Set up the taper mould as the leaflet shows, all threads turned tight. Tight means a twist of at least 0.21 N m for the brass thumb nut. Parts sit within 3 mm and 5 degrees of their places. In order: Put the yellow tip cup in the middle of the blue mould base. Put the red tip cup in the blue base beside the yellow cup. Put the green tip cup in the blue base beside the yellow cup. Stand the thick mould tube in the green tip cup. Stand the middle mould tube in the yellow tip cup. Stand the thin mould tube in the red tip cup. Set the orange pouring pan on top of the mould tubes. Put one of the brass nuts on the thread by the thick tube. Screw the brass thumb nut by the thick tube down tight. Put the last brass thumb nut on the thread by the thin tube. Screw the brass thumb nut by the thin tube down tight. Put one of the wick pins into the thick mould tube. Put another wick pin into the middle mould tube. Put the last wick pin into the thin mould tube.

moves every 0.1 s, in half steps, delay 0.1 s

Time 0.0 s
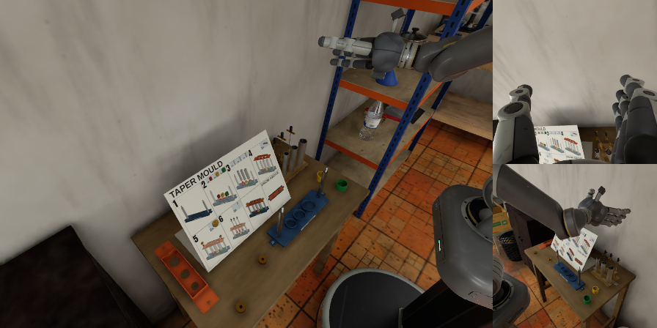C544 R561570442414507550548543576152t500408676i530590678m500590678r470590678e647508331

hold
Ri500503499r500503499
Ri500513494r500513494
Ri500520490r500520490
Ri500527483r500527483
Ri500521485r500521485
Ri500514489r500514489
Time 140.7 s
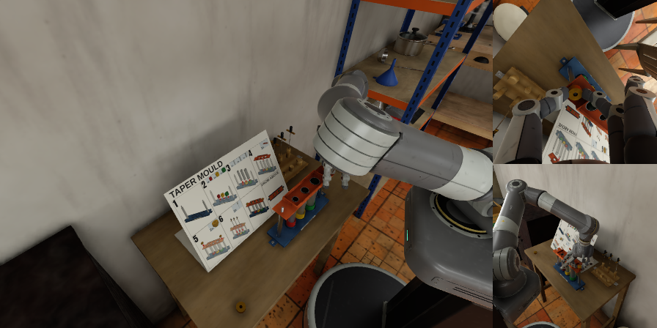C544 R568660414493599488482487403019t500479675i530602674m500521678r470598676e539569333

R502500498493608495500
R502500498493576495500
R502500498496532499500
hold
hold
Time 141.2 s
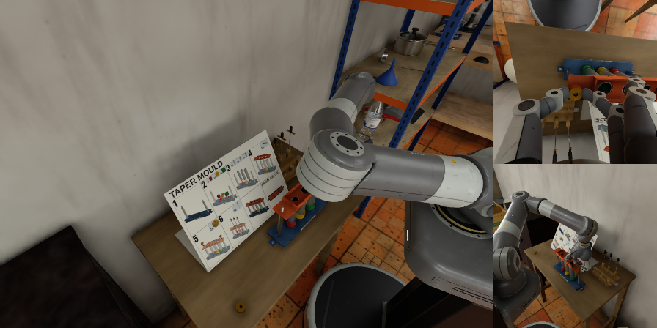C544 R569660414489599490432485428019t500479675i530602674m500521678r470598676e536580332

R500498498t500517493i500504498m500472488
R500496498498498500500t500504499i500501499m500493498
R500496498498494500500t500499500i500499500m500501500
R500494498500482502500t500498500i500499501m500502500
R500494500503444505500t500497499m500503499
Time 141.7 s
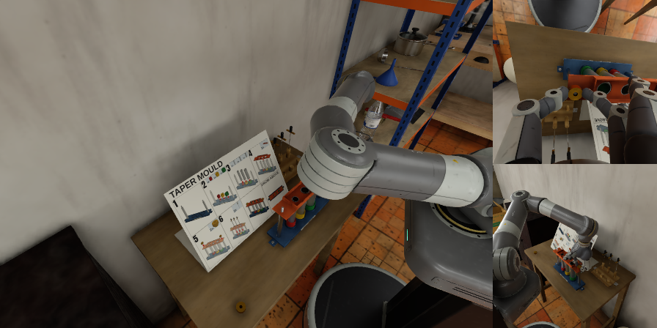C544 R569659414490599488437484424024t500476676i530602674m500523679r470598676e536578332

R500496500505408505500t500496499i500503498m500505499r500503498
R498498500507392505500t500495500i500512492m500504500r500514491
R496500499507390505500t500495500i500516489r500520487
R498500500505390505500i500516488
R500498500505390505500t500499501i500508493r500513490
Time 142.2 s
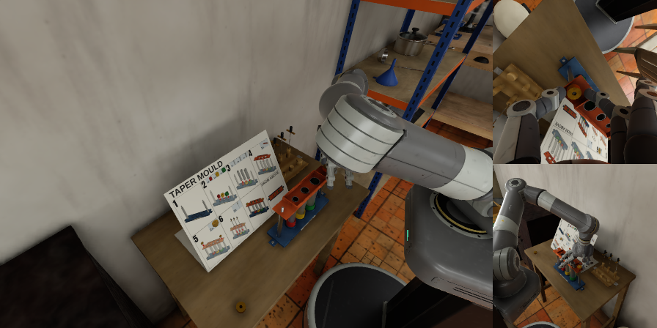C544 R568659414497599487529488405034t500470675i530617664m500528678r470615664e544560333

R500498500507390507500i500505495r500508493
R498500500507390507500i500505496r500506495
R498500500507392505500i500504497
R500498500507392505500
R500498498507390505500i500505496
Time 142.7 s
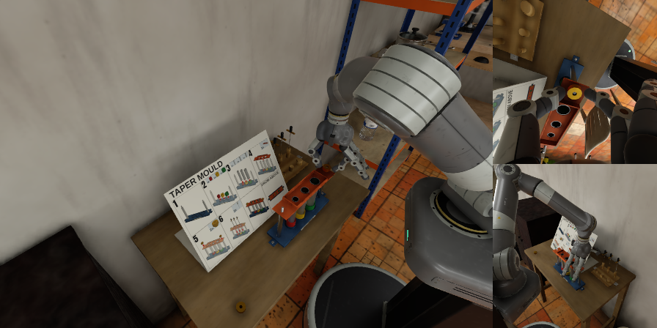C544 R568659414502600493598496479034t500470676i530620661m500528678r470624657e555542333

R500498498507390507500i500504496
R500500498505392507500
R502500498507392505500i500504496
R502500498507390505500i500503497
R501500496507390505500
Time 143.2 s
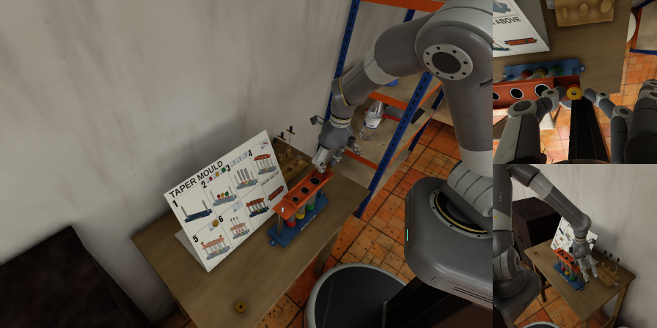C544 R569659414500600500567500575033t500471676i530621660m500528678r470624657e574525339

R500500498505392505500t500499500
R502500498505392505500i500503497
R502500500507394507500
R502498500505396507500i500503497
R502498500505400505500i500503497
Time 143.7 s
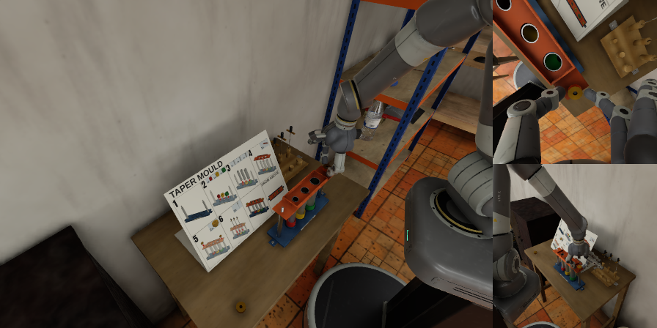C544 R569659413492600502470496595034t500470676i530619662m500528678r470624657e594515352

R500500502505402505500i500503497
R502500500505406505500i500507494e522496524
R502500502505408505500
R500500500505408505500i500508493
R500502502503410505500i500503497
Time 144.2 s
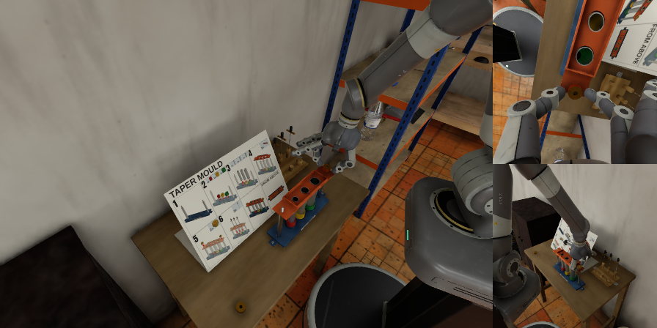C544 R569659414487599498407489535034t500470676i530624658m500528678r470624657e601513358

R502502502503412505500
R502502502503440505500
R500500500502476502500
hold
hold
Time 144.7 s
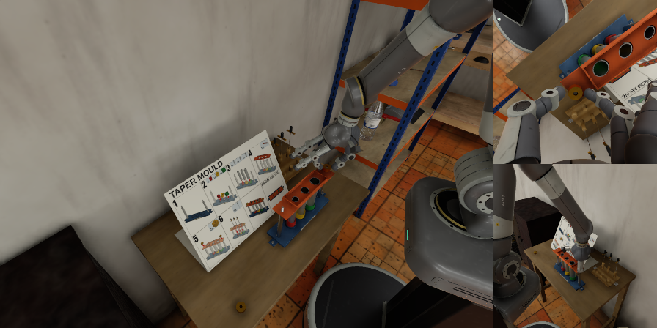C544 R569659414487599494401486490034t500470676i530625657m500528678r470624657e602513362

R500502500t500503500m500497500
R500504500t500506500m500495500
R500504500m500495500
Rt500506500m500495500
Rt500506500m500495500
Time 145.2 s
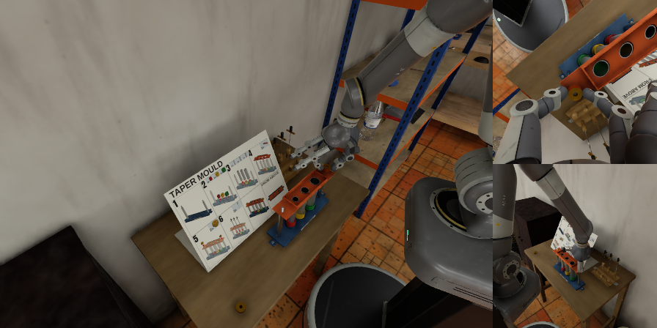C544 R569660414487599494401486491024t500476676i530625657m500523678r470624657e601514362

R500500500498508500500t500505499i500499501m500493498
R500500500496540497500t500514494i500494505m500478490r500495505
R500500498497574495500t500523489i500493506m500464482r500493506e491500478
R500500498497590495500t500526487i500492506m500460478r500493506
R498498498495592495500t500526488i500492506m500460479r500492506
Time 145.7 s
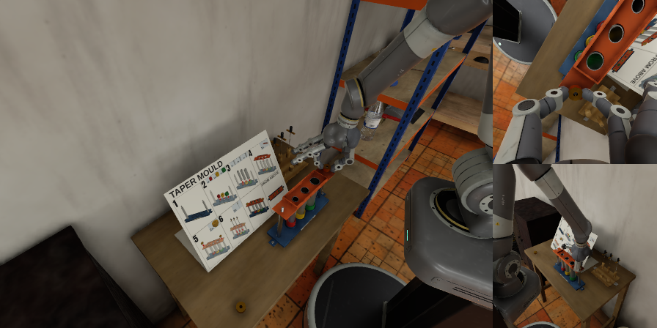C544 R569660414487599498408489537019t500479675i530618662m500521678r470618662e600514359

R498498498495592495500i500492506r500492506
R498498500495594495500i500492505r500492506
R498498500495596495500i500492505r500492505e467508468
R498498500495600495500i500492505r500493505
R498498500495602493500i500492505r500495503
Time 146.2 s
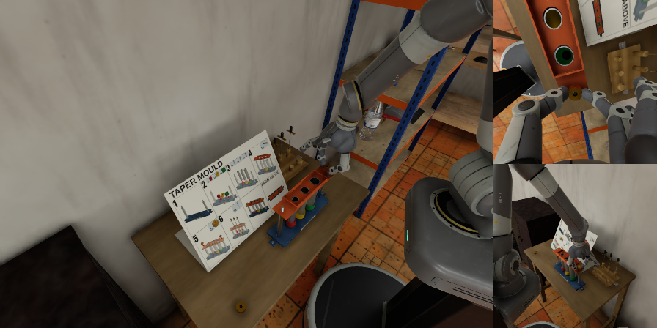C544 R568660413492600502473496596019t500478676i530606670m500520677r470607671e592516351

R500498500493602493500i500492505m500461480r500496502e438526457
R500498500493604495500i500493504r500500499
R500500500493606495500t500527487r500498501
R500500502493606495500i500498501r500496502
R500498502493606493500i500499500r500494503
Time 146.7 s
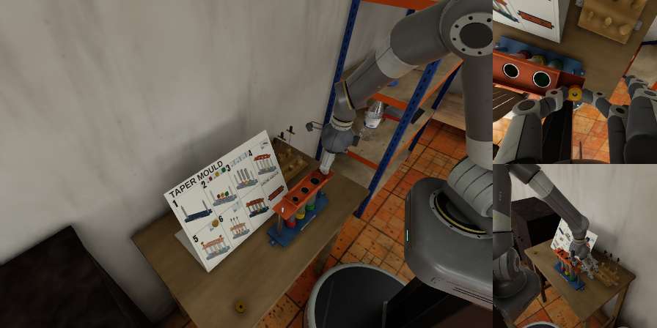C544 R568660414499600500567500574019t500478676i530597676m500520677r470602673e574525340

R500498502493606493500
R500500502493606495500
R502500502495604495500i500498501r500497501e436564481
R502500502495604495500
R502500502493606495500r500497501
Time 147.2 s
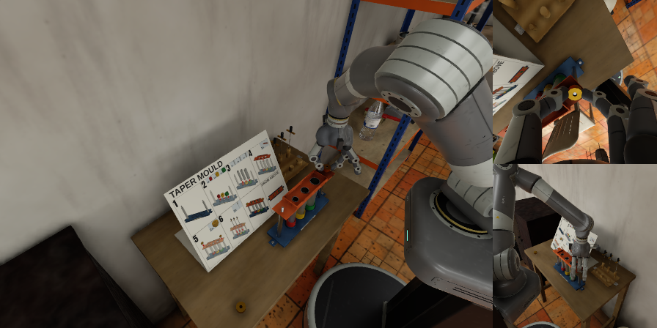C544 R568660414502600494599497483019t500478676i530595676m500520677r470596676e555543333

R504500503493606495500
R504500503493606495500
R504500501495606495500
R504500501493604495500
R504500499493604495500
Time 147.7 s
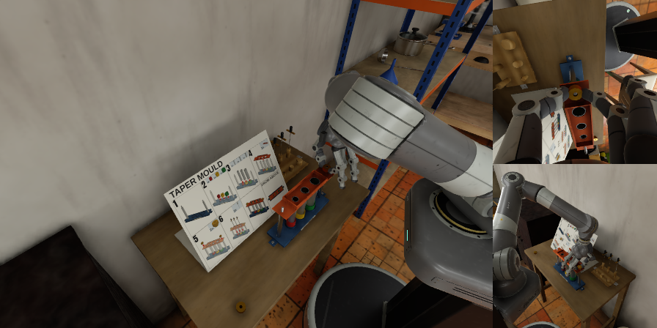C544 R568660414497599488538490408019t500479675i530595677m500521678r470595676e544559333

R504500499493596495500
R504500499494556497500
R502500498
R502498498498502500500
hold
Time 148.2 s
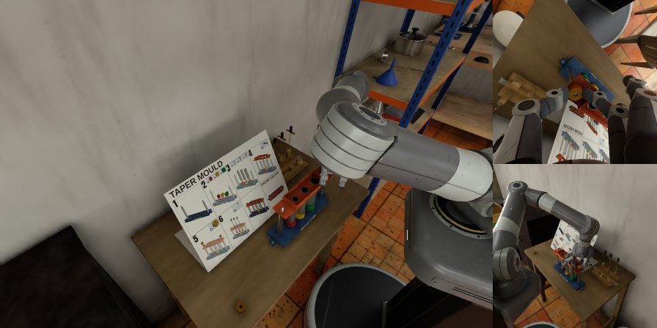C544 R568660414493599487492487401019t500479675i530595677m500521678r470595676e540567333

hold
R503500496498526498500
R503500496496556497500
R503498496494568497500
R502498498494564497500
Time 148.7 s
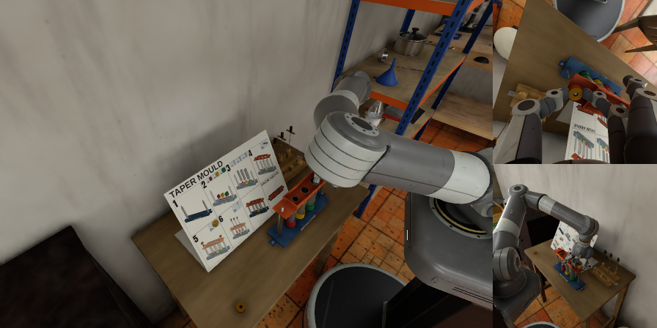C544 R568660414491599488460485410019t500479675i530595677m500521678r470595676e538574333

R502500498496538497500
R501498496498512500500
hold
hold
R501498496496528499500
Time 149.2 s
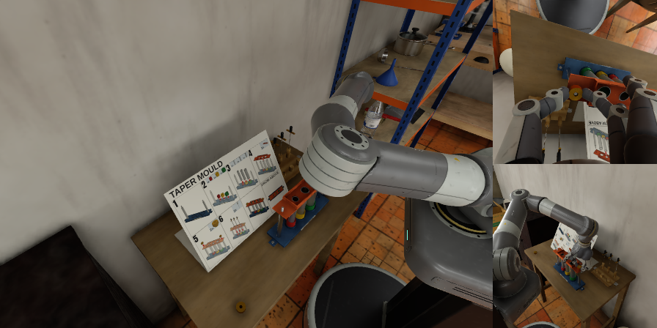C544 R569660414490599489444485418019t500479675i530594677m500521678r470595676e537577332

R503498496494558497500e486556502
R503498496494568497500e478598498
R501498496496564497500t500525489m500459478e482612499
R500500498498540500500
hold
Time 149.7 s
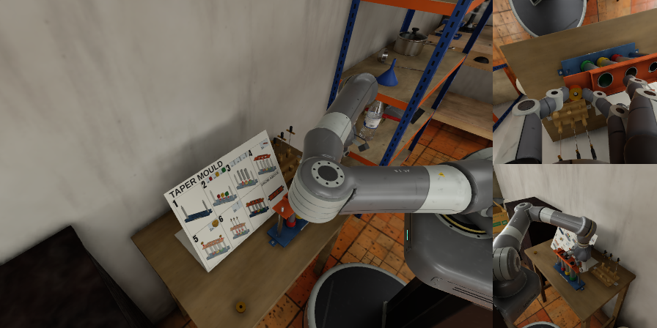C544 R569660414488599492411485457019t500479675i530594677m500521678r470595676e533599332

R500498498
hold
R500498498498500500500t500519492m500468485
Rt500507498m500488496e499506504
R500496498500498500500t500499500m500501500e500512502
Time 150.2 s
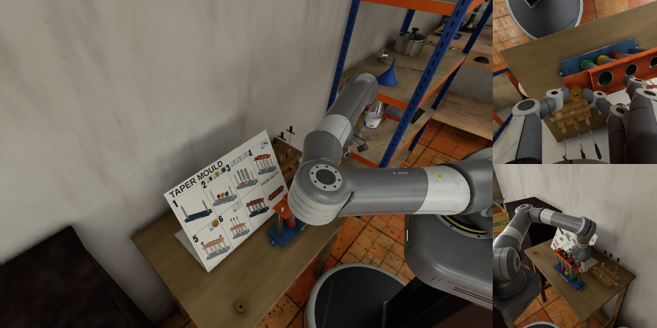C544 R569660414488599491410485458020t500478675i530594677m500522678r470595676e533599332

R500494498500492502500t500498500m500502500e499508506
R500496498500482502500t500497500m500503500e499500506
R500496500502450502500t500497499m500504499
R500498502505416505500t500495500i500515492m500504500r500514493
R500498502505400507500t500495500i500517491r500520489
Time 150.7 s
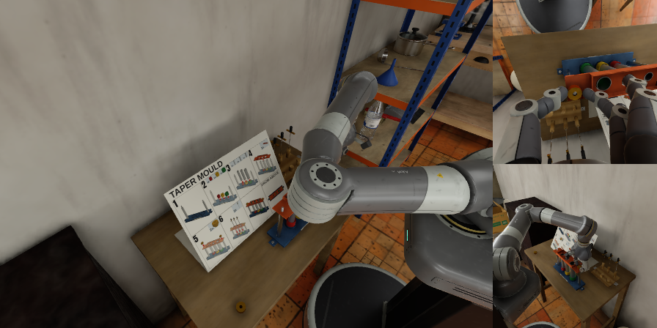C544 R569659414489599489433484428030t500473675i530598675m500526678r470598675e533594333

R498498502505398505500i500517490m500501500r500522486
R498500500507400505500i500514490r500515489
R498502500507406505500i500511491r500511492
R500502500504442503500i500510492
Rr500504497
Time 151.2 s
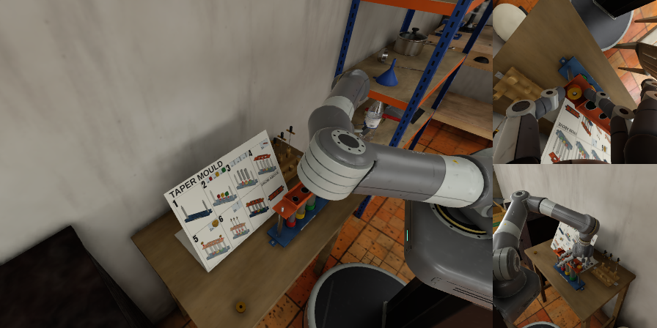C544 R568660414495599486510487401034t500470676i530621660m500527678r470623659e536578332

hold
R500498500500500500500i500501499
hold
R500500500
Rt500504500m500496500
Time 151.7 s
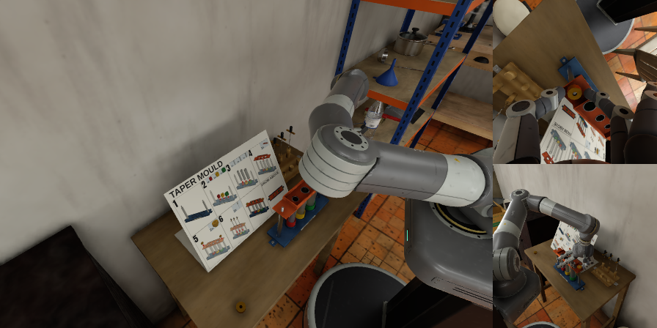C544 R568660414495599486511487401034t500470676i530623659m500527678r470625657e536578332

R500502500m500495500
R500504500t500504500m500495500
Rt500504500m500495500
Rt500504500m500499500
Rt500503499m500493498
R500502500500506500500t500513495i500499501m500478491r500497503
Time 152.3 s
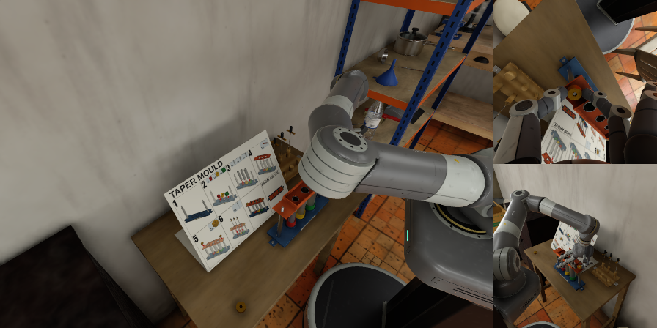C544 R568660414495599486511487401025t500475676i530623659m500523678r470625657e536578332

R500502500498530498500t500522490i500495504m500464482r500493506
R502500500497554495500t500525489i500491507m500460479r500491508
R502500500497566495500t500525489i500492507r500492506
R502500500496564497500i500492506r500492506
R502500500498540500500i500492505r500494504
